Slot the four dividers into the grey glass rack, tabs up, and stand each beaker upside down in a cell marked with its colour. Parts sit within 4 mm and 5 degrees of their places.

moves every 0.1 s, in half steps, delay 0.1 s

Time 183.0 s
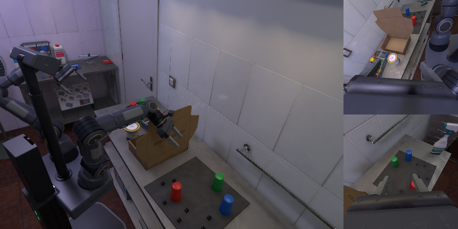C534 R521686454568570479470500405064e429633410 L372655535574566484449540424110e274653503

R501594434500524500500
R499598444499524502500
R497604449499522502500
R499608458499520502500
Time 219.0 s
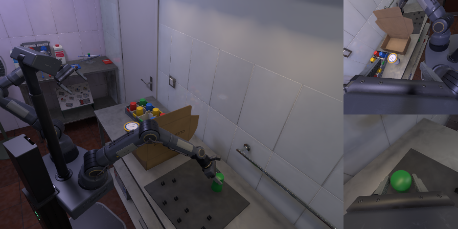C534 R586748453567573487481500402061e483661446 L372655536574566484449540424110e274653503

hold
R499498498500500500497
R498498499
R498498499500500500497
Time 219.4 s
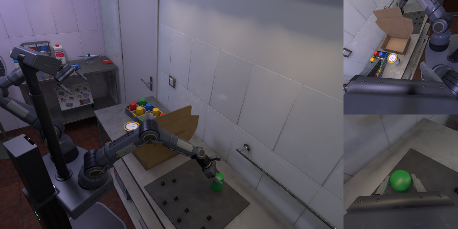C534 R586749452567573487481500402055e483661446 L372655536574566484449540424110e274653503

hold
R498496499500500500497
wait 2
R498496499
R498484499
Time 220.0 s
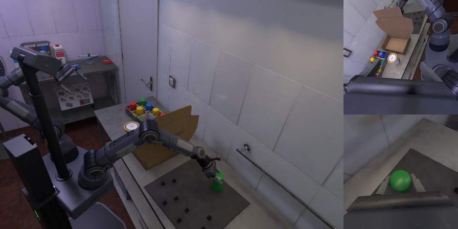C534 R586748452567573487481500402054e483661446 L372655536574566484449540424110e274653503

R498468499
R495440505e479472492
R491418510
R483400524
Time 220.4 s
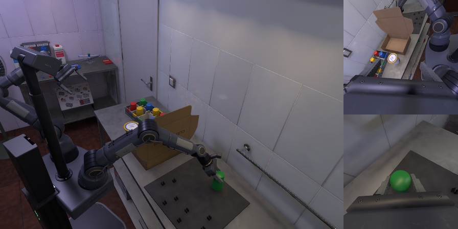C534 R586745453567573487481500402054e481658445 L372655536574566484449540424110e274653503

R475396533
R470392542
R470394542
R470394544500502500500
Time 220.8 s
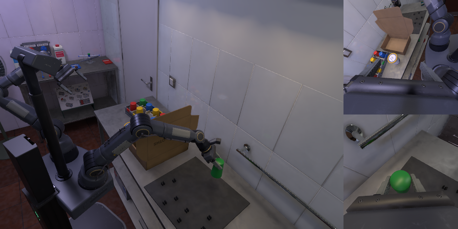C534 R581722459567573487481500402054e473649443 L372655536574566484449540424110e274653503

R467394545
R467400545
R467400545
R466402549501496498500
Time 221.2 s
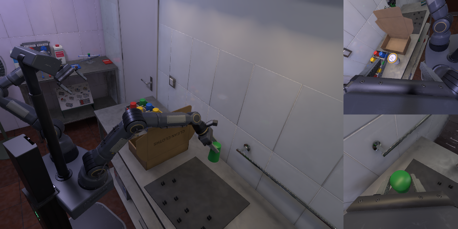C534 R575700469567573486480500402054e466643443 L372655536574566484449540424110e274653503

R463400552501490498500
R463402554500486500500
R460402557500482500500
R459406559500482500500
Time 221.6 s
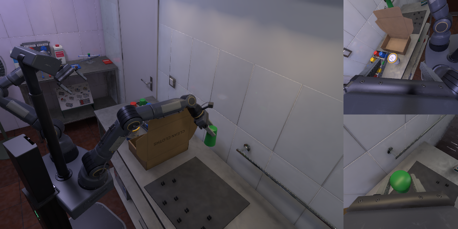C534 R568680479568573490486500401054e462640443 L372655536574566484449540424110e274653503

R455410560500480500500
R451414566500478500500
R449420567500478500500
R447426573500476500500
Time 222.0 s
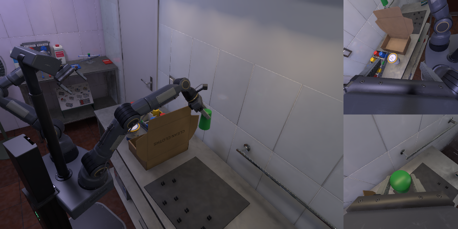C534 R559662492568573500501500400054e459639445 L372655536574566484449540424110e274653503

R441432579500476500500
R438442583500476500500
R433452586502474499500
R430464589502472499500
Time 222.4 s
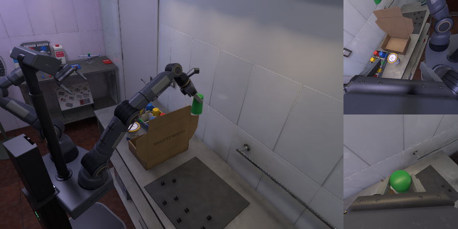C534 R547648508567573511517499402054e458639451 L372655536574566484449540424110e274653503

R427476588500472500500e481496530
R426492590500472500500
R423504593500472500500
R426518590500472500500
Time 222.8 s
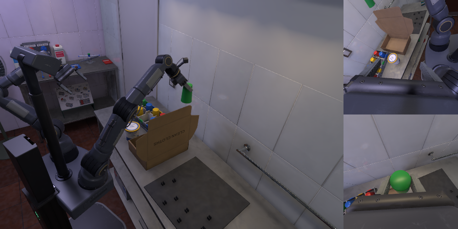C534 R532643527564573525537500407054e455638457 L372655536574566484449540424110e274653503

R426528590500470500500
R428536582502472501500
R428544582502472501500
R431550579500472500500
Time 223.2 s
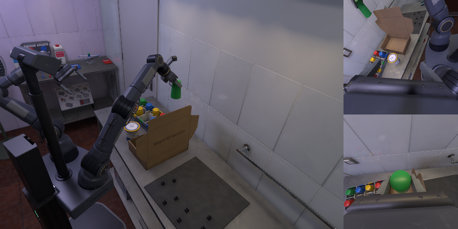C534 R517648546557573537555500416054e453638460 L372655536574566484449540424110e274653503

R432556577500472500500
R433560573500474500500
R433564571502476501500
R436568570502476501500
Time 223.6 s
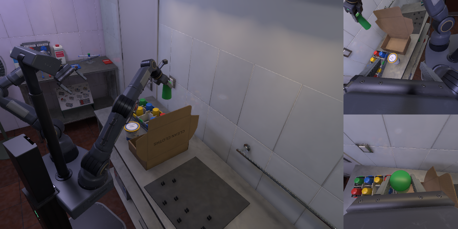C534 R503660563549573548570499429054e453638463 L372655536574566484449540424110e274653503

R438570568500476500500
R441570565500478500500e496512536
R441576565500482500500
R442578563500488500500
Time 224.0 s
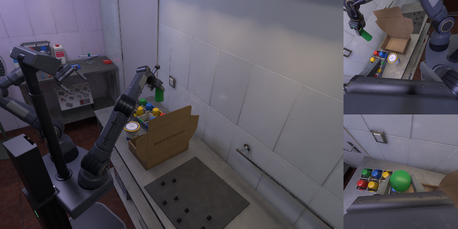C534 R490675578540573555581500441054e453641469 L372655536574566484449540424110e274653503

R445576558500492500500
R447580558
R449582557502498501500
R450584555
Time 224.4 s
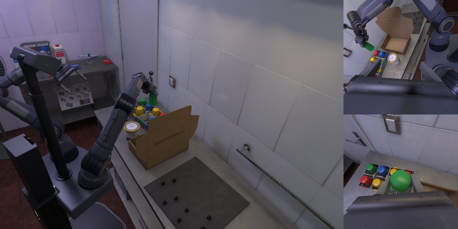C534 R478692591537573557585499447054e451645479 L372655536574566484449540424110e274653503

R453586550
R459584545500498500500
R465578536
R480556521
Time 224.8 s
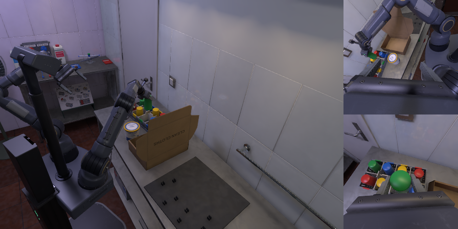C534 R468710603536573558585500447054e447652492 L372655536574566484449540424110e274653503

R489534509
R498516501
hold
hold
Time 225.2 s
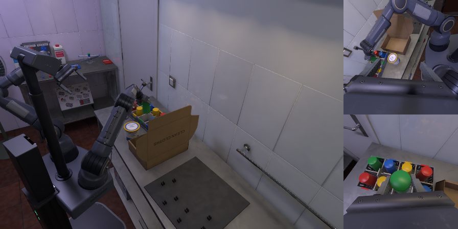C534 R465719606536573558585500448054e446655496 L372655536574565484449540424110e274653503

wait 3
R502498494
hold
R502498494
hold
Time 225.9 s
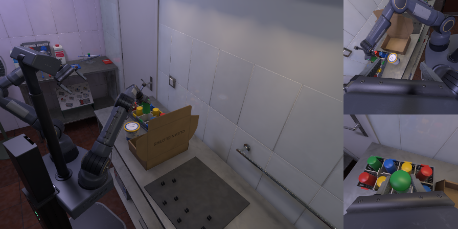C534 R465719606536573558585500448054e446655496 L372655536574565484449540424110e274653503

hold
R501508496
R501520496
R499544496
R499564496e491514518
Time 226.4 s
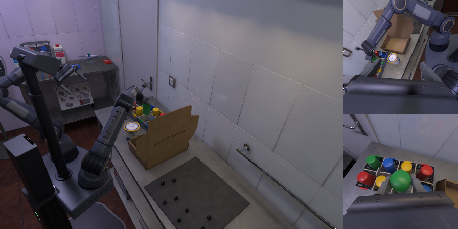C534 R466722606536573558585500448054e446656496 L372655536574565484449540424110e274653503

R499584496e487520525
R501590496
R501584496
R499568496
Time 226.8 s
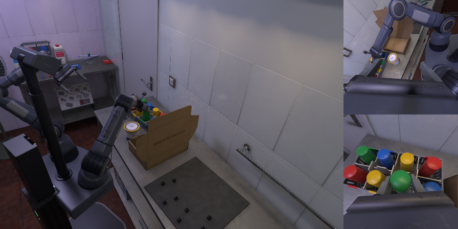C534 R466740605536573558585500448054e444660501 L372655536574566484449540424110e274653503

R499544496
R499528496
R501512498
hold
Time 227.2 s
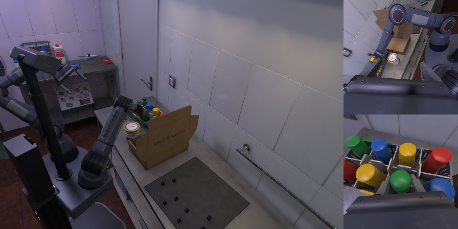C534 R466749605536573558585500448054e443664505 L372655536574565484449540424110e274653503

hold
hold
R501498496500500500510
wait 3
R501498498
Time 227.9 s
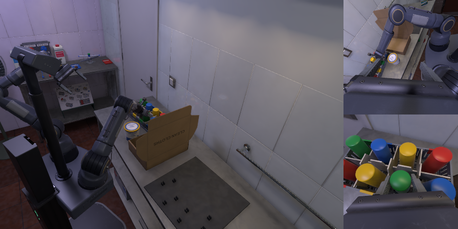C534 R466749605536573558585500448063e442664505 L372655536574565484449540424110e274653503

hold
R501492498
R501482498
R501460496
R499436496
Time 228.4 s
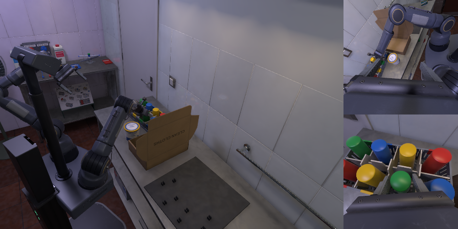C534 R466748606536573558585500448064e443664505 L372655536574565484449540424110e274653503

R495416488
R487404478499500502500
R480410466498500501500
R473422453
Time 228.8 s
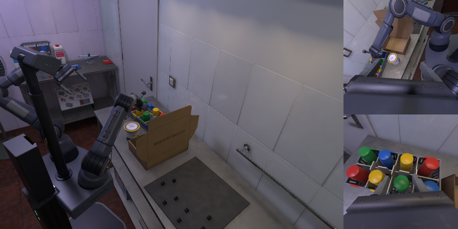C534 R465735604536573558585500448064e445657498 L372655536574565484449540424110e274653503

R473446453
R480464466
R491482481
hold
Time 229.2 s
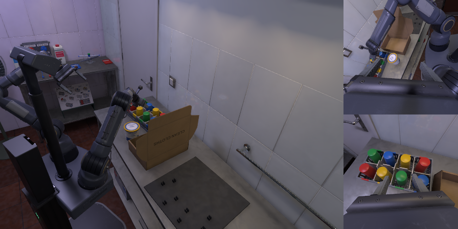C534 R459720596536574558585500448064e444648489 L372655536574565484449540424110e274653503

R499498496
Re493498502
hold
R501498496499500502500
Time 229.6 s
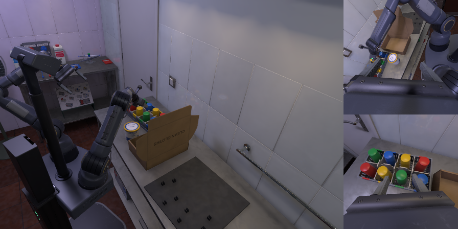C534 R459719595536574557585500448064e443647488 L372655536574566484449540424110e274653503

R501498496
hold
hold
hold
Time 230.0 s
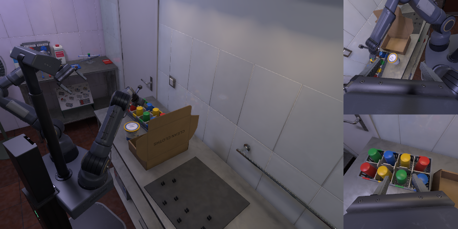C534 R459719595535574557585500448064e443647488 L372655536574566484449540424110e274653503

hold
hold
hold
hold
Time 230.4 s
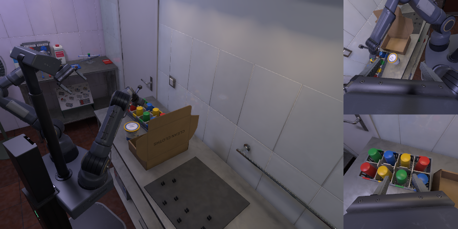C534 R459719595535574557585500448064e443647488 L372655536574565484449540424110e274653503

hold
hold
hold
hold
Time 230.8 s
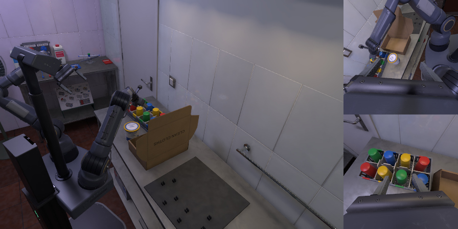C534 R459719595535574557585500448064e443647488 L372655536574565484449540424110e274653503

done
